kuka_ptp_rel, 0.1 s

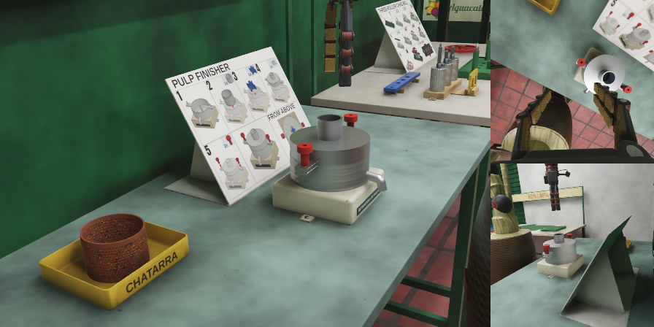R joints 13 -15 27 110 0 57 152, 427 -94 311, 1 -1 -100, 26 -97 1, 93. Torso joints 268. Base. Camera 311 825 510, 29 -88 -37, -96 -29 -5

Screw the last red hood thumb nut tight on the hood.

PTP_REL {A1 0.03, A2 -0.85, A3 -0.11, A4 0.77, A5 0.19, A6 0.21, A7 -0.13}
GRIP(128.7)
